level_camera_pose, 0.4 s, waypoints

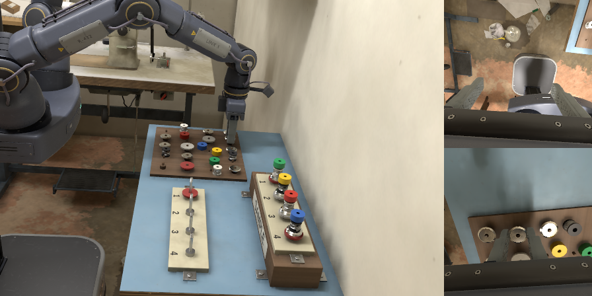R 84 567 1180, 0 100 -1, 6 -1 -100, 29. L -201 327 1465, 0 100 0, 9 0 -100, 110. Base. Camera 1451, 5 46 89, 99 -11 0
R521642545500600499506499400029 L450582616500600500509500400110 B500500500

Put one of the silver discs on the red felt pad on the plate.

R519628538500600499506499400021
